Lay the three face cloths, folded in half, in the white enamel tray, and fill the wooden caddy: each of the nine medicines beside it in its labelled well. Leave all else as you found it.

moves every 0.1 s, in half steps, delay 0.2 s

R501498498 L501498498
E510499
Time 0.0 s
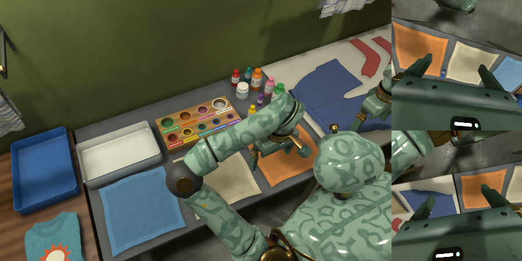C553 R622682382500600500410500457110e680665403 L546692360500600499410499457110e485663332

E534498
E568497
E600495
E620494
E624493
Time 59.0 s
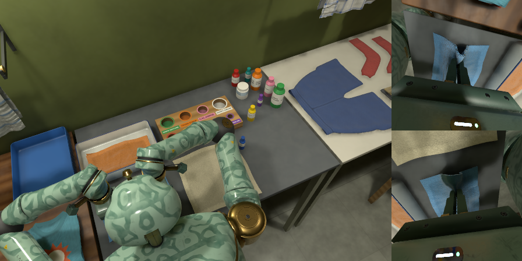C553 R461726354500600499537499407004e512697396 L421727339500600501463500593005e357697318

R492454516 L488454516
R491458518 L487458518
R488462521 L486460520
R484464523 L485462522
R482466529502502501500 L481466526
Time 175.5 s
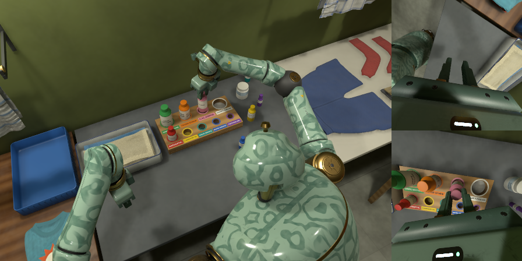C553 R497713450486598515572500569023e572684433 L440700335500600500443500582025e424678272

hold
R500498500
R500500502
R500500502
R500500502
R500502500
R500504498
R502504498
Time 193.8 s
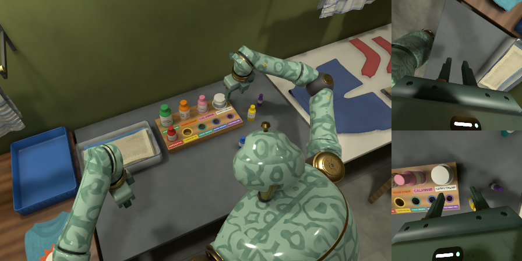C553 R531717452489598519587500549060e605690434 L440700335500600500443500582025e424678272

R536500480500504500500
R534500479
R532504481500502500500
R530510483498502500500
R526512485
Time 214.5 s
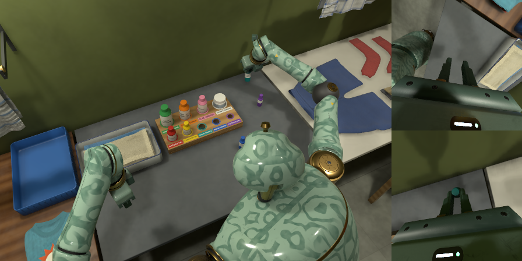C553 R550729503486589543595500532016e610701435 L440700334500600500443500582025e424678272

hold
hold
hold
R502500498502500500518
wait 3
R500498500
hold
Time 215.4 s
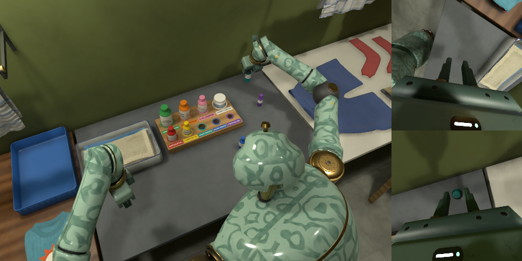C553 R550729503486589544595499532034e611701435 L440700335500600500443500582025e424678272

hold
R500494498
hold
R502494500
R502496500
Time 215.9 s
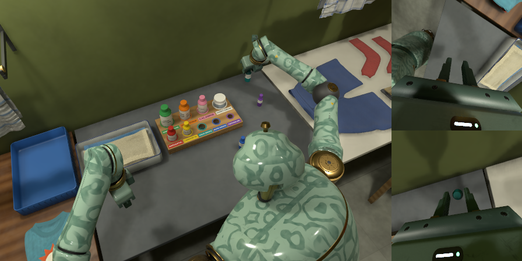C553 R550728503486589543595500532034e611701435 L440700335500600500443500582025e424678272

hold
hold
R500496500
R500496502
hold
hold
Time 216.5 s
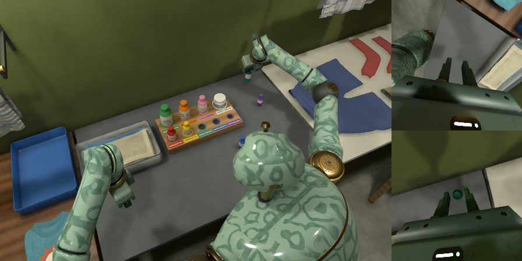C553 R550728503486589543595500532034e610701435 L440700335500600500443500582025e424678272

hold
R502498500500500500496
hold
R500498498500500500496
hold
R500498498500500500496
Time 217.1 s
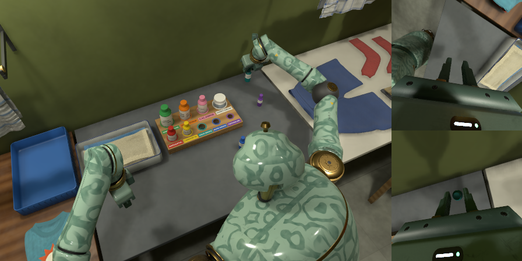C553 R550728504486589543595500532027e610701435 L440700335500600500443500582025e424678272

hold
R500498500500500500496
hold
R502498498500500500496
R502498498
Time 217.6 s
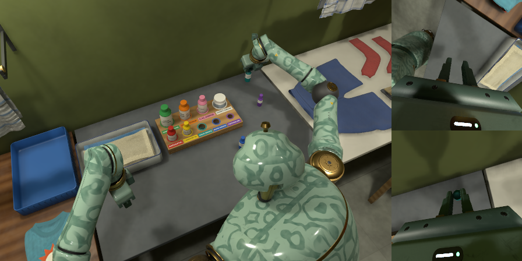C553 R550728504486589543595499532019e610701435 L440700335500600500443500582025e424678272

R500498500500500500496
R500498500
hold
hold
hold
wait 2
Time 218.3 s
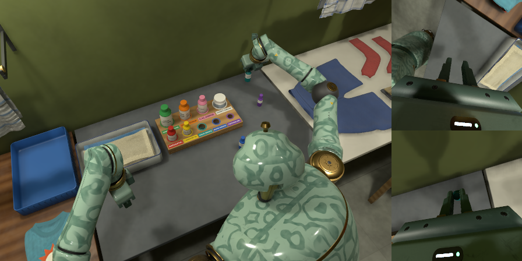C553 R550728504486589543595499532016e610701435 L440700335500600500443500582025e424678272

hold
R500494498
R500490498
R500484498
R502476498
R502468496
R501464494
R496462485
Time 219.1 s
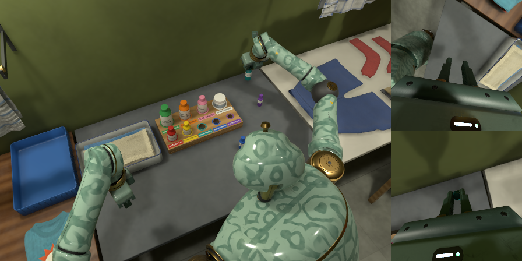C553 R550724503486589543595499532016e609698435 L440700335500600500443500582025e424678272

R493460475
R491468467
R492478465500498502500
R490486463
R490490459500498500500
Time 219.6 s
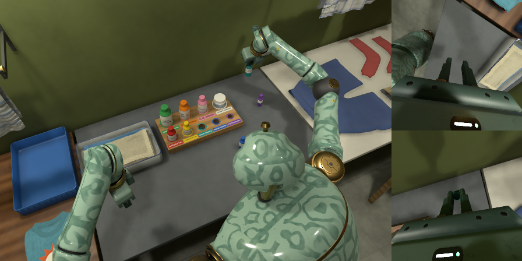C553 R548715497486589543595499532016e610695434 L440700334500600500443500582025e424678272

R490492457500496500500
R493494455498494500500
R493496453498494500500
R491496453500494500500
R489496453500494500500
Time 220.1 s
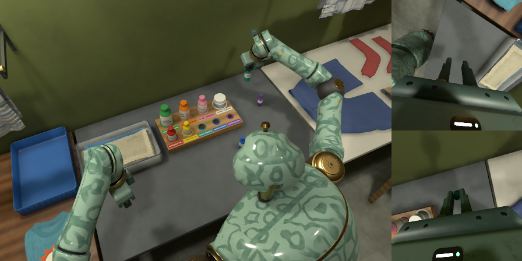C553 R546713486484589543593500536016e614694433 L440700335500600500443500582025e424678272

R489496453498492500500
R489496453498492500500
R489496455500492502500
R487498454500490502500
R485500454498490500500
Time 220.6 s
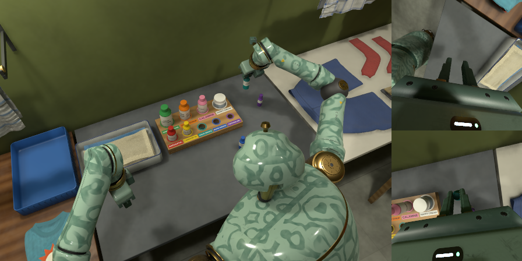C553 R543712473481589542591499542016e616694432 L440700335500600500443500582025e424678272

R485498454498490500500
R483498454500490500500
R483498456500490500500
R483500456500490500500
R481500456500490500500
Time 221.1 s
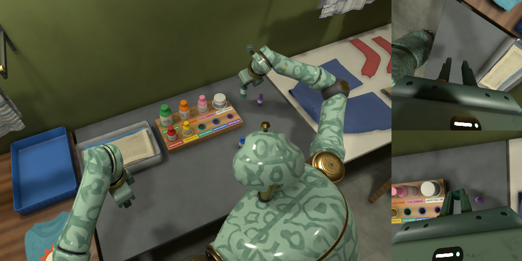C553 R539712461477589540586500550016e616694432 L440700335500600500443500582025e424678272

R476498459498490500500
R474498465498490500500
R471500469500490500500
R469500471500490502500
R467500470500490502500
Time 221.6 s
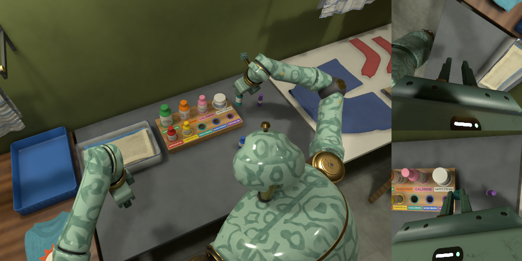C553 R532713450474589537581499558016e611693434 L440700335500600500443500582025e424678272

R465500472500490500500
R463500472500490500500
R463500472500490500500
R463500472500490500500
R461498474500492502500
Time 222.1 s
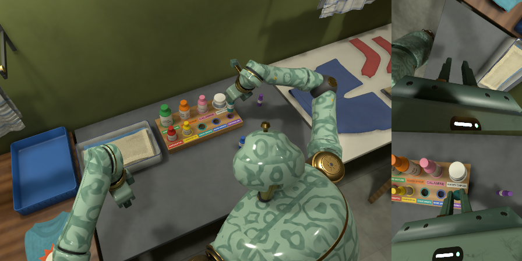C553 R522713442471589534576500566016e603692435 L440700335500600500443500582025e424678272

R460500476500494502500
R460500478500494500500
R460500478500494500500
R458500477500494500500
R456502479500494500500
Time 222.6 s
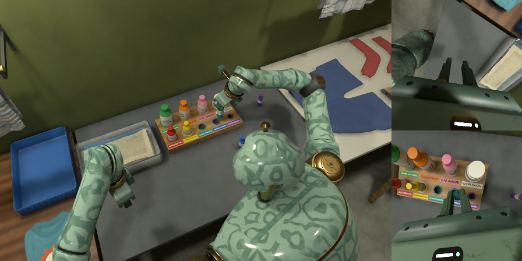C553 R511713436468589532571500571016e592691436 L440700335500600500443500582025e424678272

R456504479
R458504481502496502500
R464504482
R471506485
R481510488
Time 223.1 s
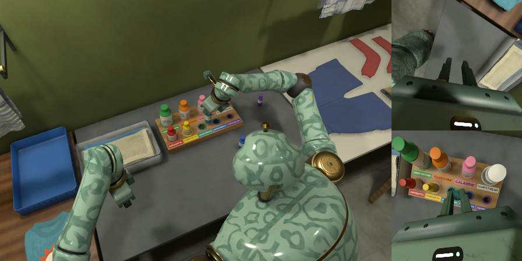C553 R499715431467589531568500574016e581690436 L440700335500600500443500582025e424678272

R489512491
R495510493
R498508496
hold
hold
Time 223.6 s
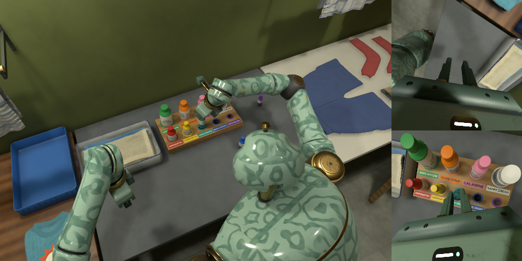C553 R495717428466589531567500574016e577692436 L440700335500600500443500582025e424678272

hold
R500498500
R502500502
R502500502
R502500502
R500502500
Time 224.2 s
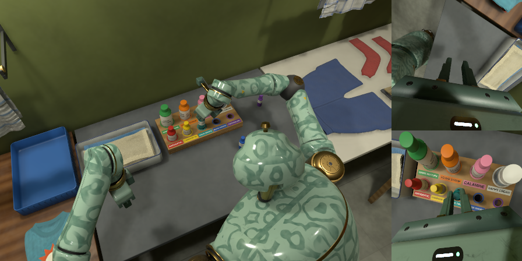C553 R495718428466589531567500574016e578692436 L440700335500600500443500582025e424678272

R500504500
R502504500
R502504498
R500506498
R500506498
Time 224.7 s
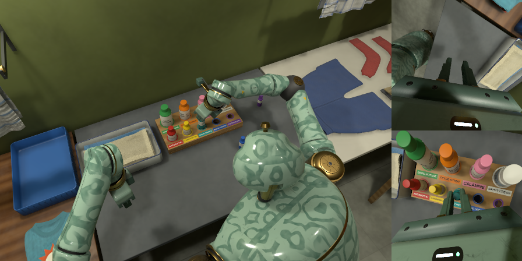C553 R495719429466589531567500574016e578693436 L440700335500600500443500582025e424678272

R502504500
R502500500
hold
hold
R500500498
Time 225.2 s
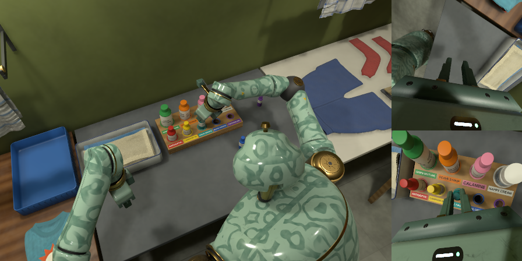C553 R495721429466589531567500574016e578694436 L440700335500600500443500582025e424678272

R500502498
R502508498
R502510498
R502512500
R500512498
R500508498
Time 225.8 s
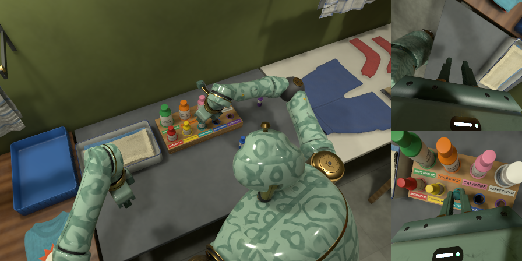C553 R495723429466589531568500574016e578695436 L440700335500600500443500582025e424678272

hold
R502500500
hold
hold
R500498498
R500498498500500500521
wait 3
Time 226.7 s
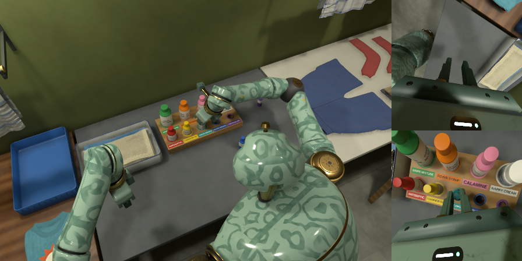C553 R495725429466589531568500574016e578696437 L440700335500600500443500582025e424678272

hold
hold
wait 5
R502496498
R502490498
R500482500
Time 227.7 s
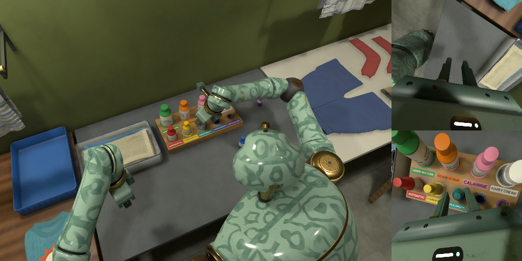C553 R495724429466589531567500574037e578696437 L440700335500600500443500582025e424678272

R500476500
R500472498
R502470498
R506476497498500498500
R513482491
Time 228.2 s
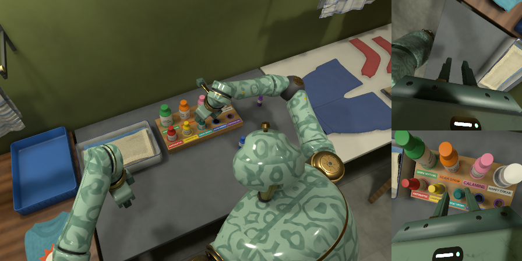C553 R495718429466589531567500574037e578692436 L440700335500600500443500582025e424678272

R524488482496500498500
R535490476496502496500
R539492474495502493500
R541496474493502493500
R539498476491502491500
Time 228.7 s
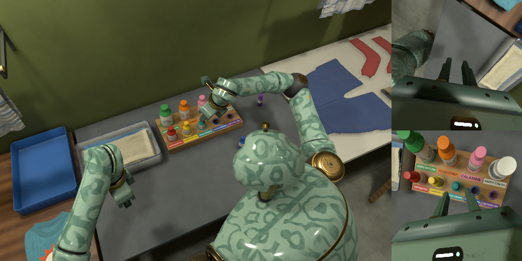C553 R502715424470591528568500573037e581689436 L440700334500600500443500582025e424678272

R537500478491502489500
R538502480489502489500
R540502480489502491500
R540502480489504489500
R540502480489504489500
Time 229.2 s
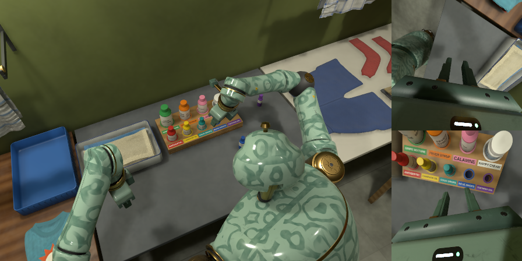C553 R513716418478596520569500572037e586688436 L440700335500600500443500582025e424678272

R538504482489502489500
R538504482489502489500
R538504480491502491500
R536504480491502491500
R534508481493502491500
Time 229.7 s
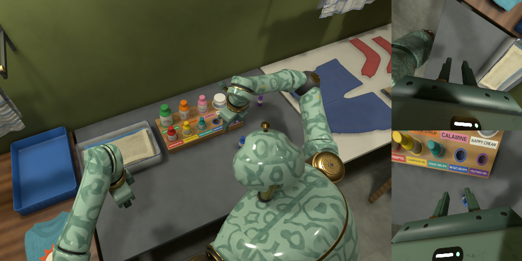C553 R523717413488599511571500570037e591688436 L440700335500600500443500582025e424678272

R530510481493502493500
R528514483494502495500
R526516485496500496500
R520516486
R515512490498500498500
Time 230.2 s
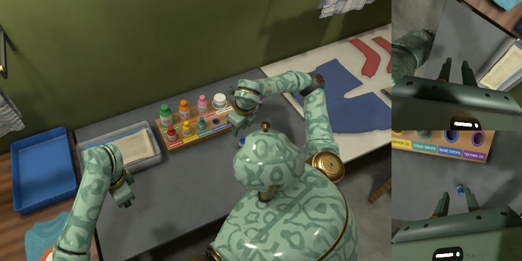C553 R532721409494600506572500569037e595691436 L440700335500600500443500582025e424678272

R511508493
R507506495
hold
hold
hold
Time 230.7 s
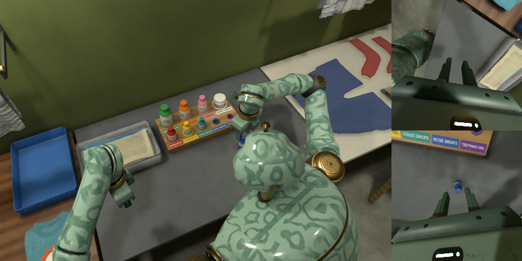C553 R534723407495600505572500569037e596692436 L440700335500600500443500582025e424678272

R502500500
R504502500
R504506500
R504508500
R504512500
R504514500
R502514500
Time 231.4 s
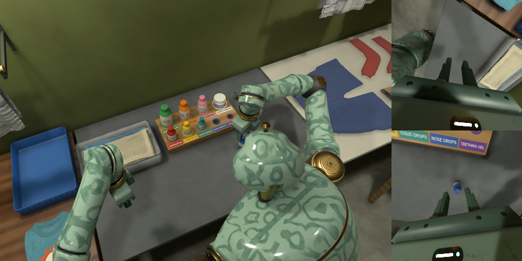C553 R535725407496600505572500569037e598694436 L440700335500600500443500582025e424678272

R500514500
R500514498
R500512498
R502508500
R502504500
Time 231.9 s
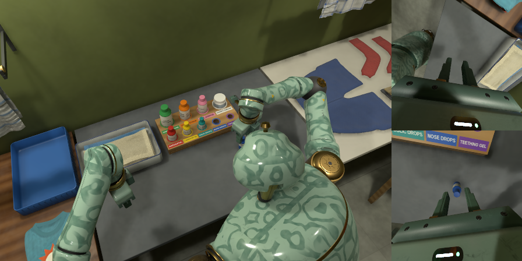C553 R535729407496600505572500569037e598696437 L440700335500600500443500582025e424678272

hold
R500500498
hold
hold
R500498498500500500496
hold
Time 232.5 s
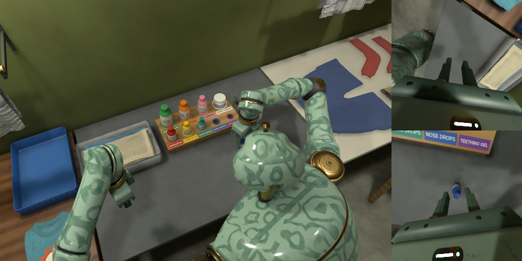C553 R535730407495600505572500569037e598697437 L440700335500600500443500582025e424678272

R500498500500500500496
hold
R502500500500500500496
hold
R502498498500500500496
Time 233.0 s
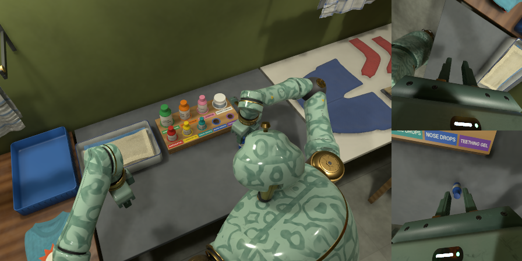C553 R535730408496600505572500569025e598697437 L440700335500600500443500582025e424678272

R500498498
R500498498500500500496
hold
R500500500500500500496
hold
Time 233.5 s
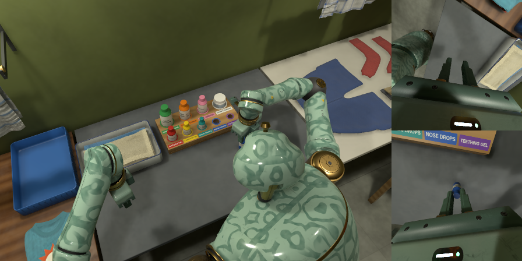C553 R535730407496600505572500569017e598697437 L440700335500600500443500582025e424678272

R502500498500500500496
hold
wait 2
R500500500500500500500
hold
hold
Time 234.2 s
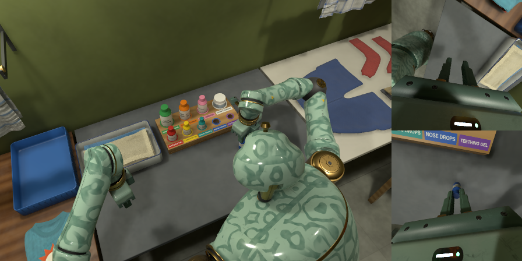C553 R535730407495600505572500569014e598697437 L440700335500600500443500582025e424678272

hold
R500496500
R500494500
R502488498
R502482498
R500476498
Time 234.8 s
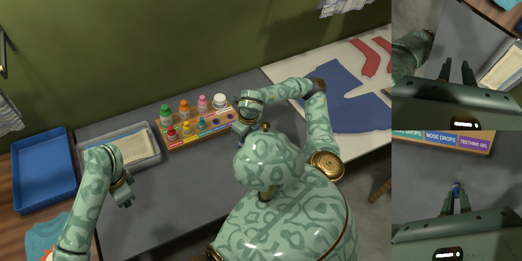C553 R535729408496600505572500569014e598696437 L440700335500600500443500582025e424678272

R498472500
R498470502
R496470504
R491472509
R486474515
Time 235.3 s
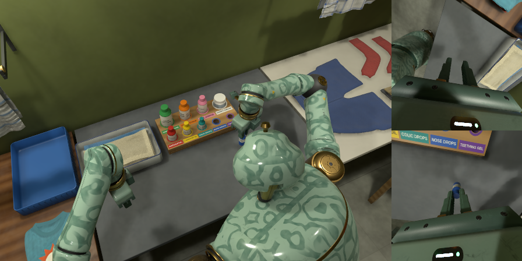C553 R534722408495600505572500569014e597691436 L440700335500600500443500582025e424678272

R484478518
R484482520
R484488520
R482494520
R480496522
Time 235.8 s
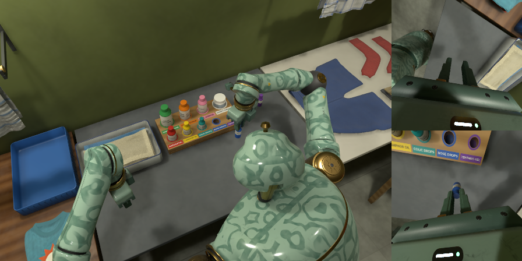C553 R530716413496600504572500569014e595687435 L440700335500600500443500582025e424678272

R480498522
R479498524
R477498524502500500500
R477498524
R477498524
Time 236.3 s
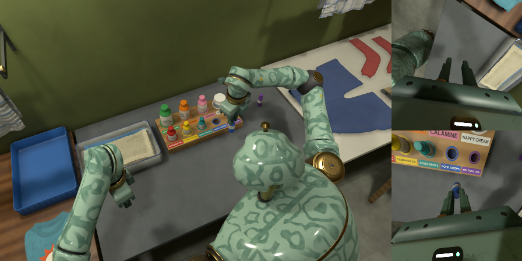C553 R524716419496600505572500569014e591686435 L440700335500600500443500582025e424678272

R477498524
R479498524
R479500524
R479502524
R479504524
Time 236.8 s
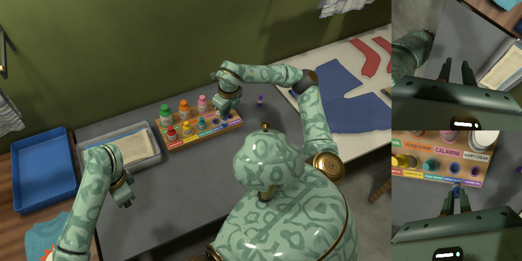C553 R517716426496600505572500569014e587685435 L440700335500600500443500582025e424678272

R480504522
R482506518
R486508515
R491510511
R493512507
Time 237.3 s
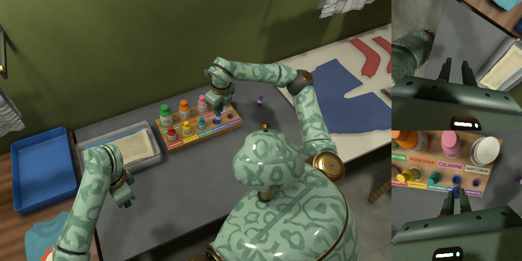C553 R512718432496600505572500569014e582685435 L440700335500600500443500582025e424678272

R498508504
R500504502
R500502500
hold
hold
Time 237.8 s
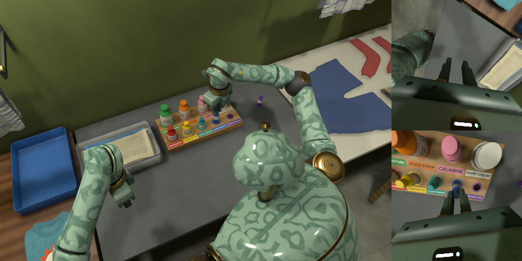C553 R511720434495600505572500569014e582687435 L440700335500600500443500582025e424678272

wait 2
R502498500
R502500502
hold
R500500500
R500500498
R500502498
R502504500
